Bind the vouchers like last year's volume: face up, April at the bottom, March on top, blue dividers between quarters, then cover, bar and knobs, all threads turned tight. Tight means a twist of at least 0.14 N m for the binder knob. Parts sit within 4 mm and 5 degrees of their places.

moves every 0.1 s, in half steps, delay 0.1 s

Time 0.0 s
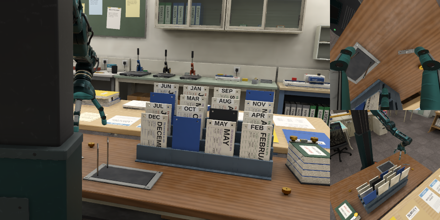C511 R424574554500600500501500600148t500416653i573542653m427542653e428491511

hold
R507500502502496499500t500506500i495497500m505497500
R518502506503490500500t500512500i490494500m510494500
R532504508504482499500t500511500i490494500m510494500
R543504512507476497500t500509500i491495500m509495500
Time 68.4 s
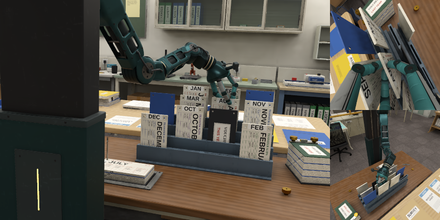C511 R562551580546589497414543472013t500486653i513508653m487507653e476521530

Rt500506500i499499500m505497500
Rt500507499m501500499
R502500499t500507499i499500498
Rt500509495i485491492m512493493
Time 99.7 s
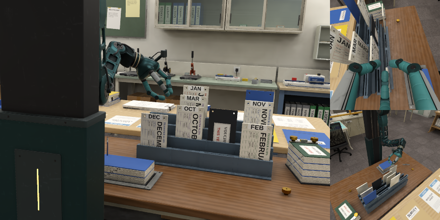C511 R503545569562577486434542437023t500480653i517510652m483510652e445535507

R598498524534530516500
R588520519530528515500
R563544514522520511500
R538558508515512506500
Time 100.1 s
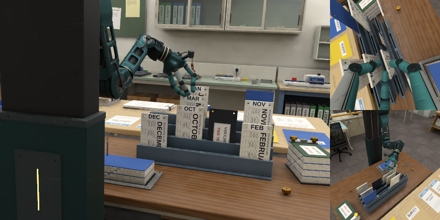C511 R523544574549587493417544464023t500480653i517510652m483510652e455532519

R517556505
R504546502503502500500
R499536498
R499528498
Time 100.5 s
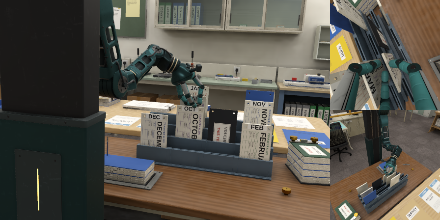C511 R528555575546589496414543472023t500480653i517510652m483510652e456532518

R500516500
hold
hold
hold
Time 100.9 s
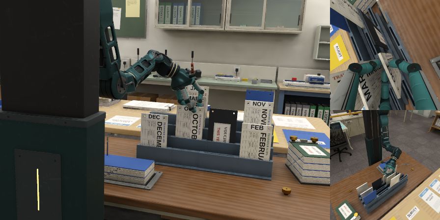C511 R528559575546589496414543472023t500480653i517510652m483510652e455533517

Rt500505500i497498501m504498500
hold
Rt500506500i496498500m504497500
Rt500506500i495497500m505497500
Rt500505500i495497500
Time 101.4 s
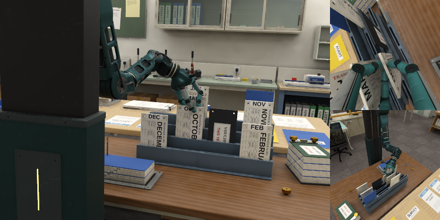C511 R528559575546589496414543472014t500486653i514508653m487508653e455533517

Rt500506500i498499500m505497500
Rt500506500i500500499m505497500
Rt500507499m500500499
Rt500506496i490494495m506496496
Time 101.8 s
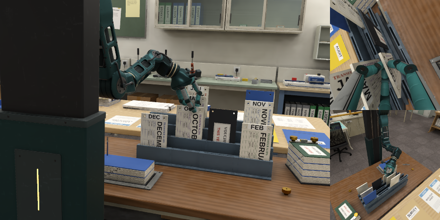C511 R528559575546589496414543472007t500491654i514508654m491505653e455533517

Rt500513491i478488488m516491488
Rt500520486i469482479m525485480
Rt500521486i468482477m526485480
hold
hold
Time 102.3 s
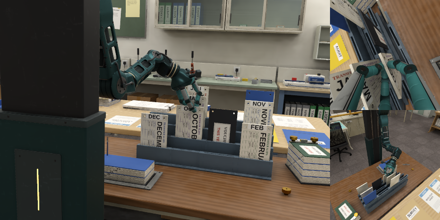C511 R528559575546589496414543472001t500494651i513507653m494503650e455533517

R500490500m524486480
R500472500
R500454503
R498438501
R496424498499498498500
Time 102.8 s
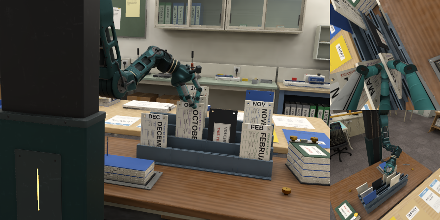C511 R528554575546589496414543472001t500494651i513507653m494503650e456532518

R493410495495496497500
R480418485487490490500
R458442470475482482500
R437476460468478477500
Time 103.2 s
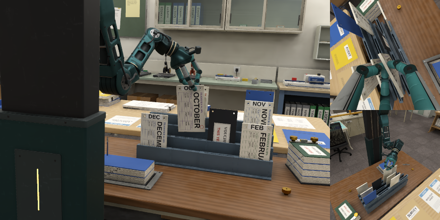C511 R526537574549587494417545467001t500494651i513507653m494503650e457530522

R428502458464474475500
R422522457463474473500
R421534459463474473500
R419542463463474476500
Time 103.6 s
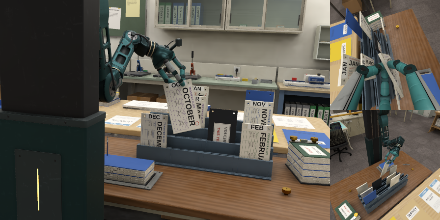C511 R512535565566573485434547441001t500494651i513507653m494503650e447535509

R417546464463472476500
R416550465463472476500
R416552465463474476500
R414554464463474476500
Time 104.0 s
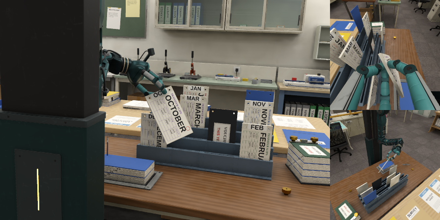C511 R494544557582554483457538418001t500494651i513507653m494503650e443536489

R417554464463474476500
R418554466461474477500
R418556466461474477500
R418556466461474477500
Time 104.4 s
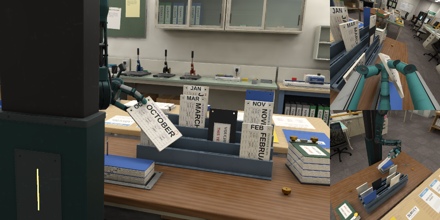C511 R476554550594533489482519404001t500494651i513507653m494503650e450535481

R420556467460476479500
R422556470460476479500i469482476
R426556472460476479500
R436554475459478481500
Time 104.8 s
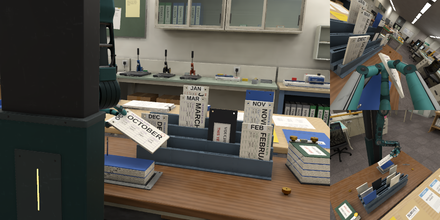C511 R459565544599514502503493400001t500494651i513507653m494503650e453535487

R447550481461482483500
R460544489464484488500
R475542494470488491500
R489540499475492494500
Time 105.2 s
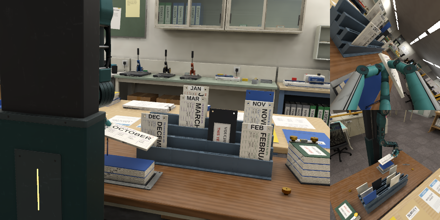C511 R448575540599503516516465408001t500494651i513507653m494503650e448536492

R497540500485496497500
R498530501492498499500
R500514500
hold
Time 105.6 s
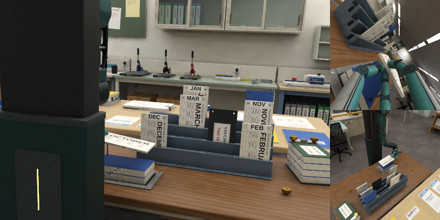C511 R446583540598502520518453414001t500494651i513507653m494503650e444536494

hold
R500500500
R498502504500502497500
R497506505502504496500
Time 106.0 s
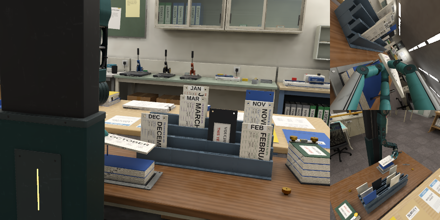C511 R446584540598502520519452414001t500494651i513507653m494503650e444536494

R497508505
R498510501
R500510500501500504500
R500508500502500506500
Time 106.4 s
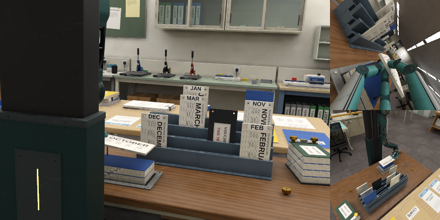C511 R446585541598501518516453413001t500494651i513507653m494503650e440536495

R500504500502500506500
hold
hold
R500514500
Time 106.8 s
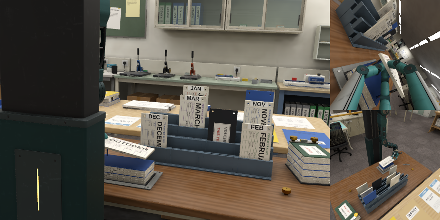C511 R446587541598504518518455413001t500494651i513507653m494503650e441536495

R500528500501500502500
R500538500501502504500
R502540499
R502530499501500507500
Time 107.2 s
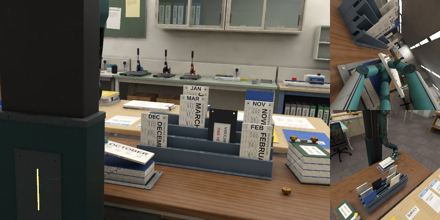C511 R446592541598505518518456412001t500494651i513507653m494503650e437536497

R500516500502500509500
hold
R500504500501500504500
hold
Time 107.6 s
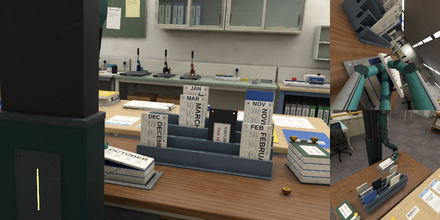C511 R446596541598509517520457412001t500494651i513507653m495503650e436536497

hold
R490504503t500515490i476486483m518489486
R475500507503500503500t500505497i491495496m507496496
R457488517505500509500t500499500i501500500m499500500
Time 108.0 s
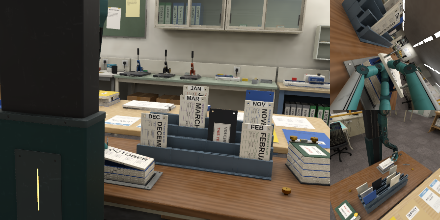C511 R445596541598510517520457412001t500494651i513507653m495503650e436536497

R445472524509502511500t500499500
R459448535516508513500t500498500i502501500m499500500
R491430543524516517500t500492500i506503500m494504500
R536424545532524521500t500490501i506503500m491505501
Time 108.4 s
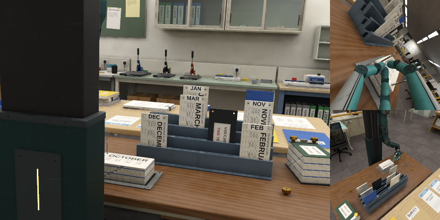C511 R437590546597517516521464409005t500491652i513508653m493504651e433536499

R572422545536528520500t500491501i503502499
R598428542537528517500m494503501
R610434538537528514500t500498500
R615440531537528514500
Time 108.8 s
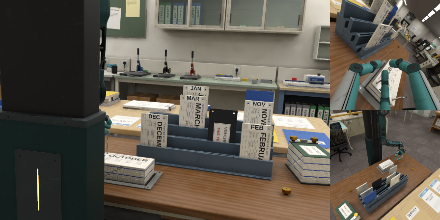C511 R449575555596530502505490401021t500481653i518510653m485509652e442536495

R618444528536526512500
R622448525534526511500
R626452522533526512500
R626454522533524512500
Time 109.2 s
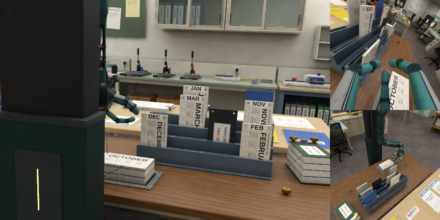C511 R474563561591541491484515402023t500481653i518510652m483510652e445536489

R624454523533524512500
R626456522532524511500
R626456519530524512500
R627458518530522512500
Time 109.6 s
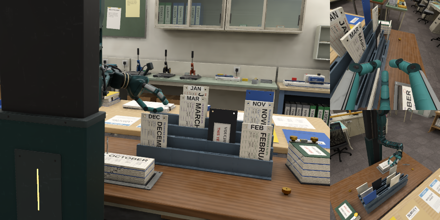C511 R501554565584553485463534413023t500481652i518510652m483510652e443536493

R629458517530522512500
R629460514528522513500
R630460511527522514500
R630462511527520514500
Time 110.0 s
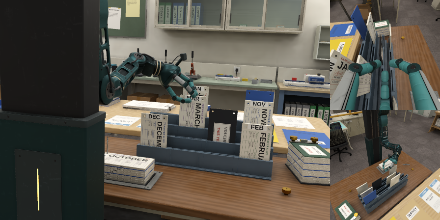C511 R528546569575564483445546430023t500481652i518510652m483510652e449535508

R631462510528520516500
R630462506527520517500
R631466503525518518500
R632472502523516520500
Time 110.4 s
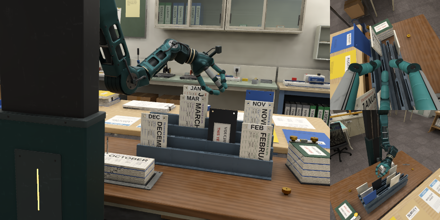C511 R555538571564576486430550449023t500481652i518510652m483510652e466528523

R631480500522514518500
R622500499521512517500
R607522496518510516500
R576542495514508512500
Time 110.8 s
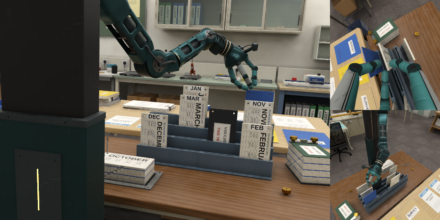C511 R582535571552585492418546465023t500481653i518510652m483510652e488514531

R544554498511504507500
R518554501
R503546500
R498536501
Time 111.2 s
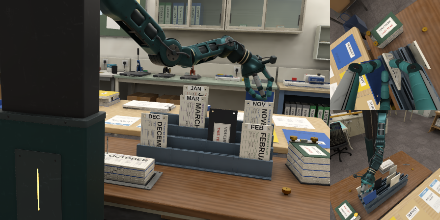C511 R593545571545589496414543472023t500481653i518510652m483510652e497506531

R498528501
R500514500
hold
hold
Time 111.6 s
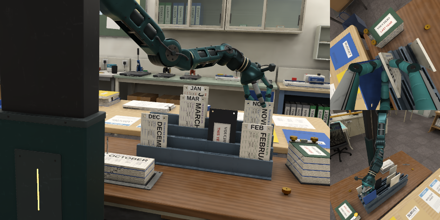C511 R593551571546589497414543472023t500481653i518510652m483510652e497507531

hold
Rt500505500i496498500m504498500
R500502500
Rt500505500i496497500
Rt500505500i495497500m504498500
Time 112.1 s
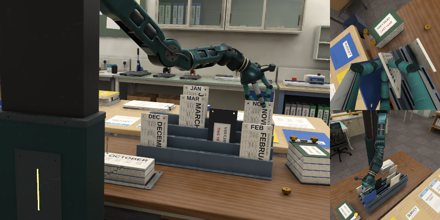C511 R593551571546589497414543472017t500484653i515509653m485508652e497507531

Rt500505500m504498500
Rt500505500i498499500
Rt500506499i500500499m504498500
Rt500504499m504497500
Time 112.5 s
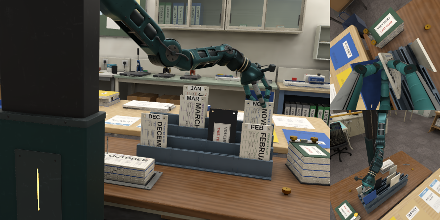C511 R593551571546589497414543472010t500489653i513508653m489506652e497507531

Rt500500499m504497500
Rm505497500
Rt500504498i494496497m505497497
Rt500514493i483490490m515491489
